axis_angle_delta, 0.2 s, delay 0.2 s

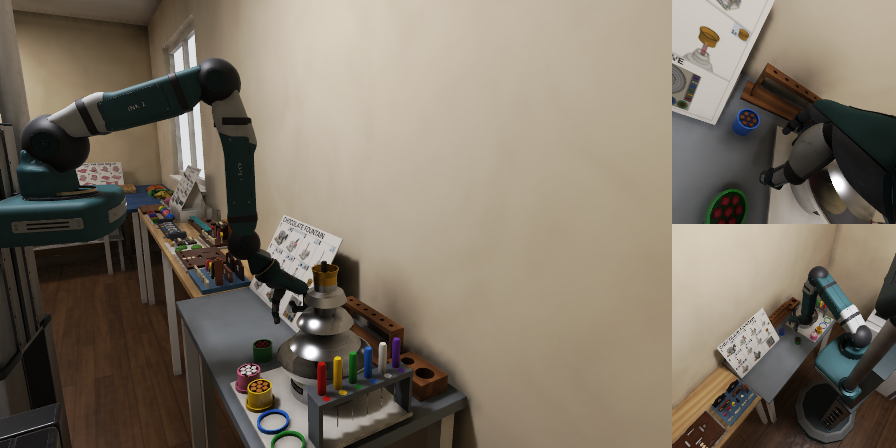R 529 -30 107, 0 4 -100, 99 -16 -1, 45, tips 15 6 125, 15 88 126, 6 44 74. Base. Camera 325 -962 564, 31 92 -22, 95 -32 0

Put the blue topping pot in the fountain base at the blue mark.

position: 6.2 5.1 -2.8; rotation: -0.24 -0.03 0.97 9.8; gripper: 4.4; thumb: 0.0 0.0 0.0; index: 0.0 0.1 0.0; middle: 0.0 0.0 0.0
base: 0.0 0.0 0.0
